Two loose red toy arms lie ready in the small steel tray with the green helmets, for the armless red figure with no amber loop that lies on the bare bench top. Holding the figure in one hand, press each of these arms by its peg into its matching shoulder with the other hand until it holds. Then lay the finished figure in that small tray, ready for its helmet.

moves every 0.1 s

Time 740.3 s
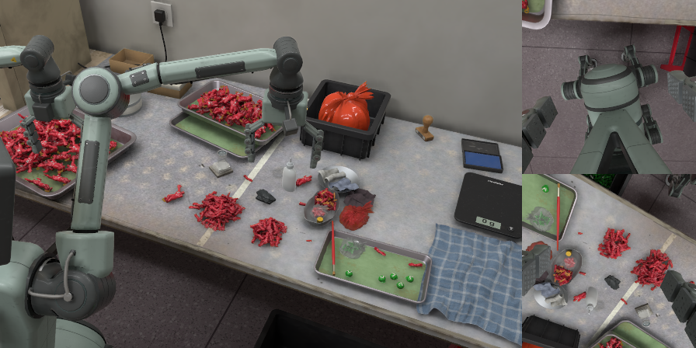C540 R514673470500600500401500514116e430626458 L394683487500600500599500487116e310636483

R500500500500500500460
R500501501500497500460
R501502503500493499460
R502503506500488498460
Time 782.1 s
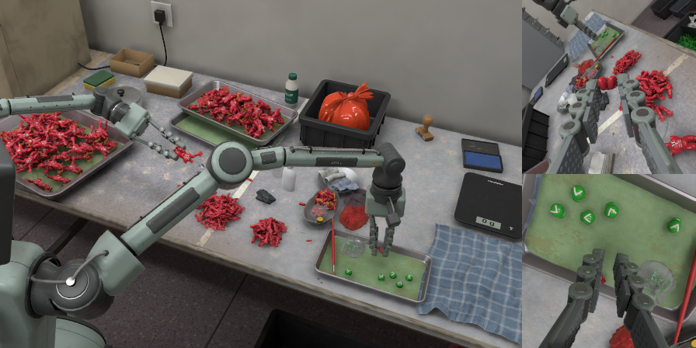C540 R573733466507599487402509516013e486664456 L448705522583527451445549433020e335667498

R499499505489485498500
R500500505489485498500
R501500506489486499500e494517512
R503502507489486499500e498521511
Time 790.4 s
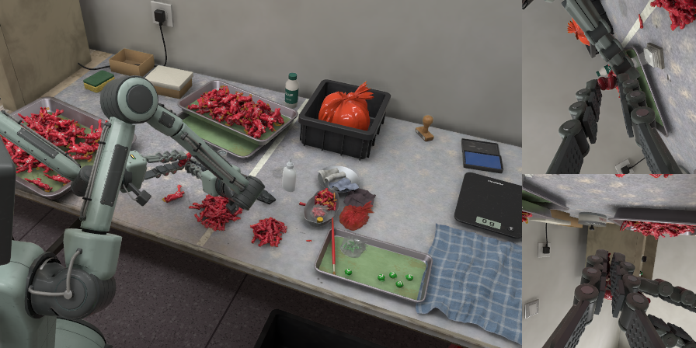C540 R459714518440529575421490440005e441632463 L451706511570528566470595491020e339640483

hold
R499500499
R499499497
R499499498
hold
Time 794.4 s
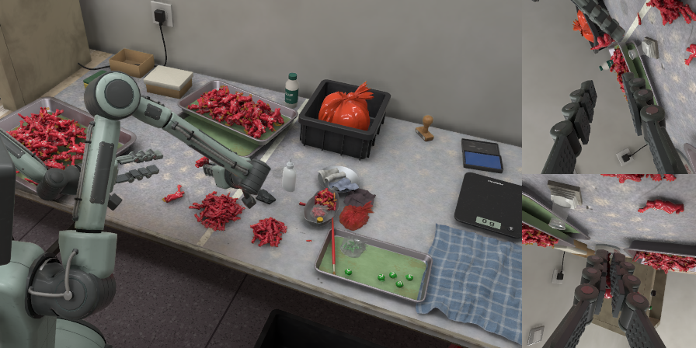C540 R473714514456552573414501448005e433630462 L437697498570528566470595491032e327630477

R536500483490505485500e490501502 L483489484
R539501481490505486500e494503503 L489493491
R543502479490505486500e499505504 L496497496
R545502477490505486500e503506506 L499499499
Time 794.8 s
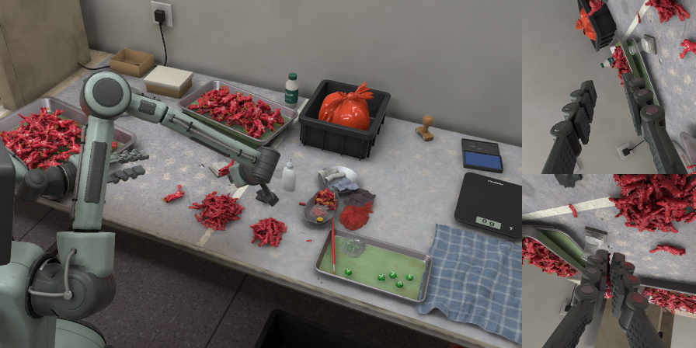C540 R490715506475571566412512454005e430631463 L431694493570528566470595491032e323627474

R547502476490505486500e505507507
R548503475489505486500e508509507
R548504474489504486500e510510507
R548504474489504487500e512511508
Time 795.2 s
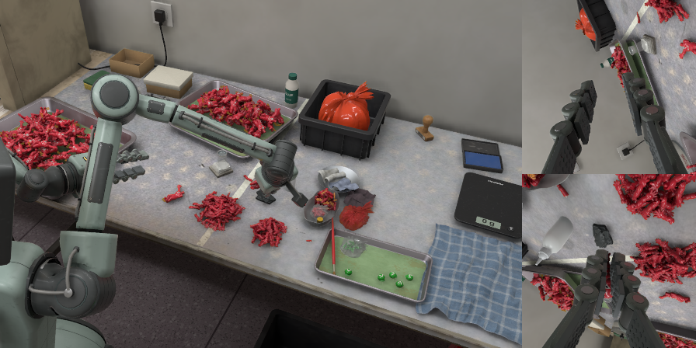C540 R511716495495584554413523457005e434635466 L431694493570528566470595491032e323627474

R548504474489504487500e514513509
R548505475489504487500e514514509
R547506475489504486500e514516509
R547507474489504486500e515518509
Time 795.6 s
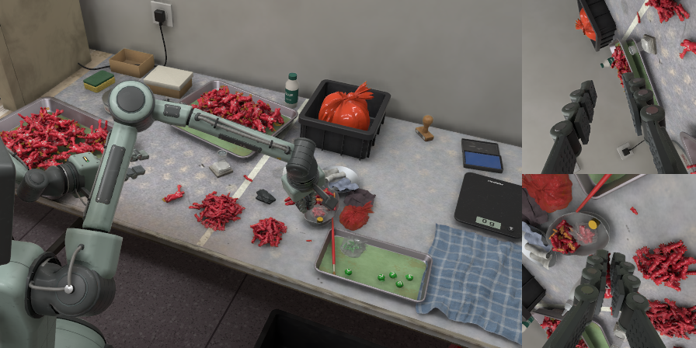C540 R532717483515591539416533457005e441641470 L431694493570528566470595491032e323627474

R546507475489504487500e515520509
R545508476488504487500e514522510
R542509477487504487500e512524511
R539509478487504487500e510525511
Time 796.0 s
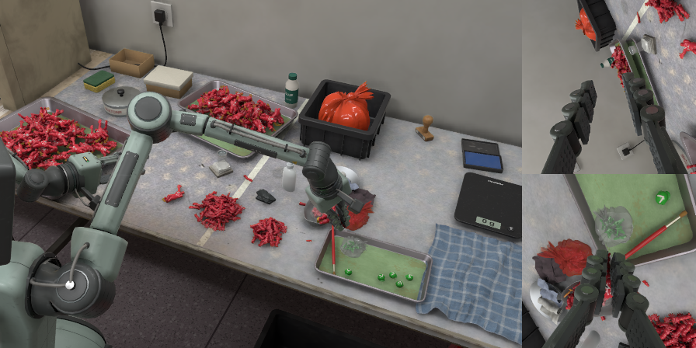C540 R552720473535591521421541455005e448650474 L431693493570528566470595491032e322627474

R535510481488504487500e507527512
R532511484488504487500e505530512
R527512487487504487500e501532513
R522512489487504488500
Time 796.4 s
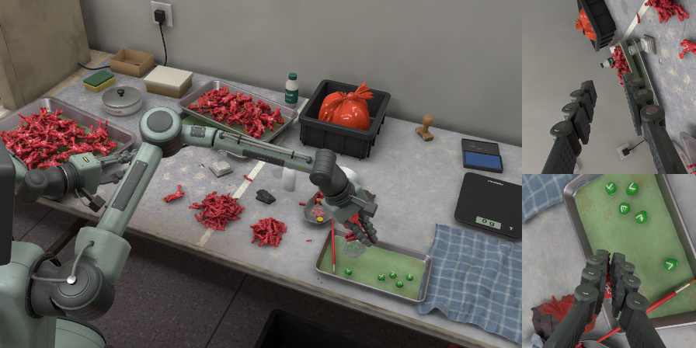C540 R566725465552585501426546451005e451663479 L431694493570528566470595491032e323627474

R516512492487505488500
R512515494487505488500
R508518496490503491500
R505521498494502494500
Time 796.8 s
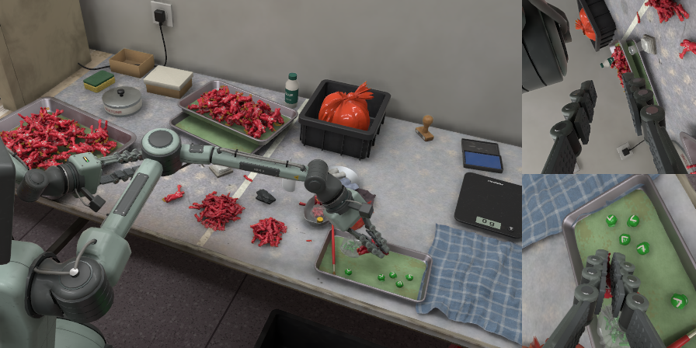C540 R572731462565574483431548446005e448680484 L431694493570528566470595491032e323627474

R502519499497501497500
R500514500
R500510499
R500507499
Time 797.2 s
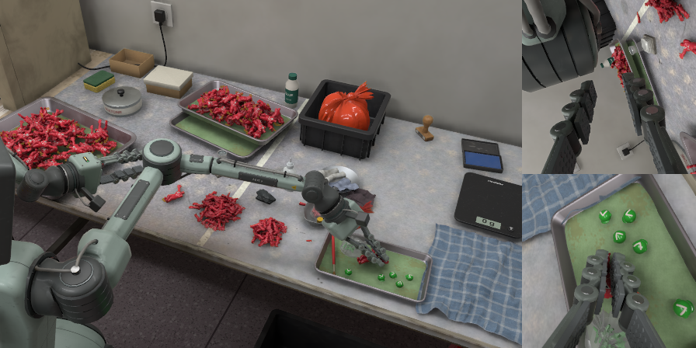C540 R573738462567571480432549446005e448686485 L431694493570528566470595491032e323627474

hold
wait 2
R500500500500500500510
R500500500500500500509
hold
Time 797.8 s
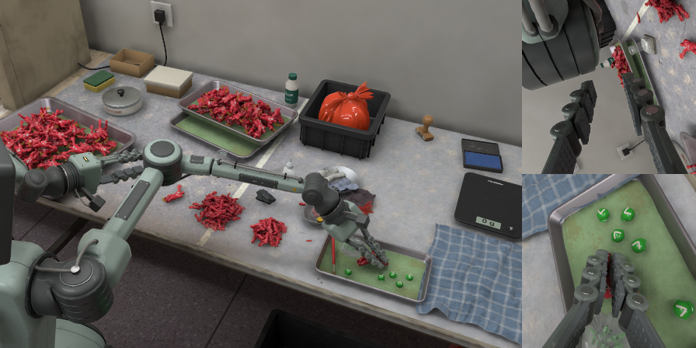C540 R573739462567572480432549446005e448686485 L431694493570528566470595491032e323627474

hold
hold
hold
hold
hold
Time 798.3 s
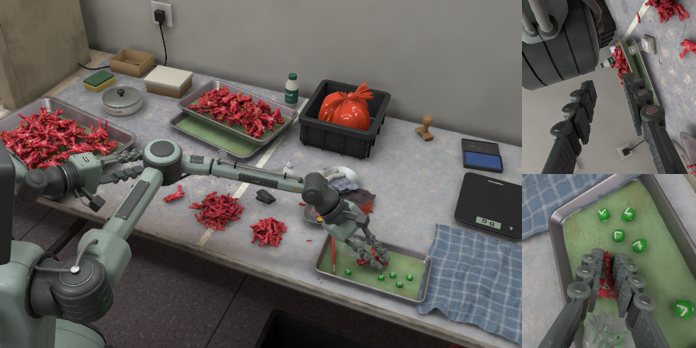C540 R573738462567572480432549446014e448686485 L431694493570528566470595491032e323627474

Re501505500
Re500520501
Re499533501 Le499500501
Re499537499
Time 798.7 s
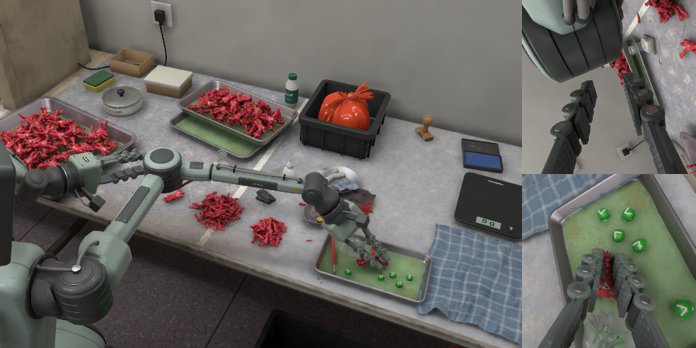C540 R573738462567572480432549446014e447694485 L431693493570528566470595491032e322627474

Re503539496
Re504538494
Re505537492
R500499500e506532491
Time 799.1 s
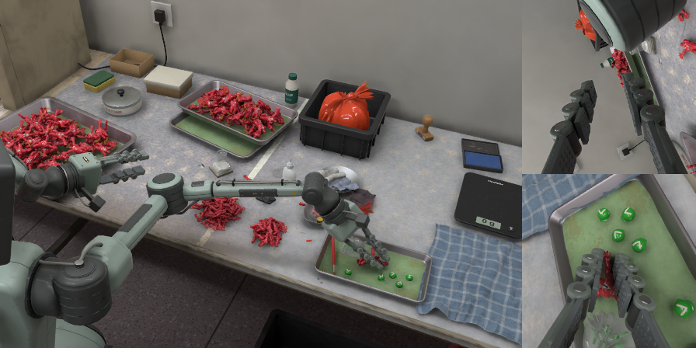C540 R573738462567572480432549446014e449710483 L431694493570528566470595491032e322627474

R500494500e504518494
R499488500e503504498
R497483500e500493502
R493478499e497489504
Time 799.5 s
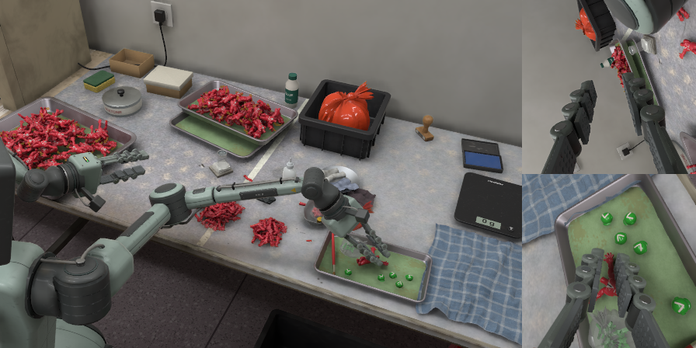C540 R572734462567572480432549446015e450714482 L431694493570528566470595491032e322627474

R487471498e493488505
R483468496e491485506
R483468496e493491504
R486474497e499501500
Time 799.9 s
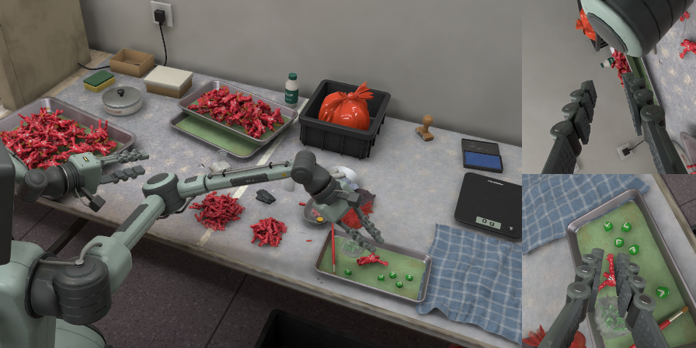C540 R565720460567572481432549446015e446709484 L431694493570528566470595491032e323627474

R491482498e500500500
R495490499e501499500
R498496499e501499500
hold
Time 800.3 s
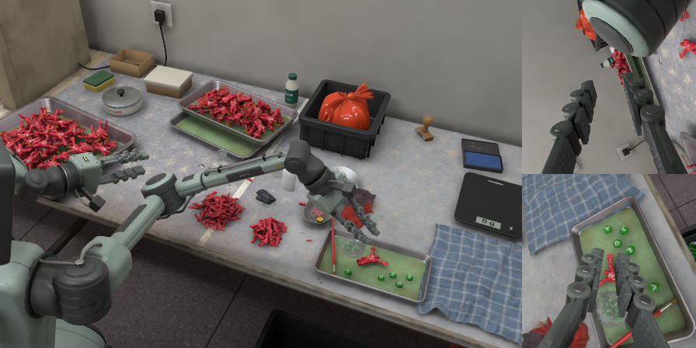C540 R563715460567572480432549446015e446709484 L431694493570528566470595491032e323627474

hold
hold
hold
hold
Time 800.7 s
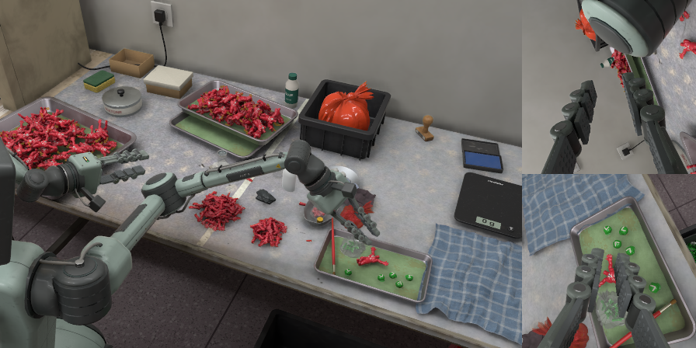C540 R563715460567572480432549446015e446709484 L431694493570528566470595491032e323627474

hold
hold
hold
hold
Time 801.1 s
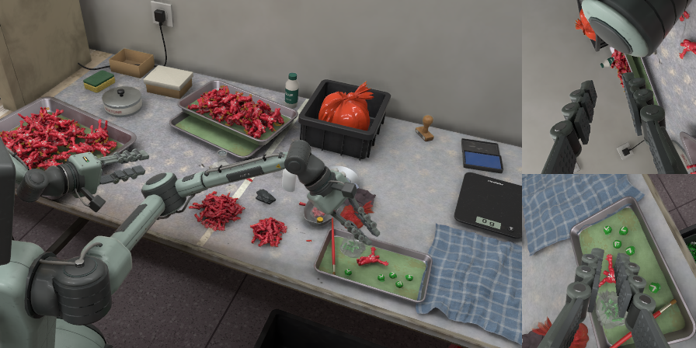C540 R563715460567572480432549446015e446709484 L431694493570528566470595491032e323627474

done
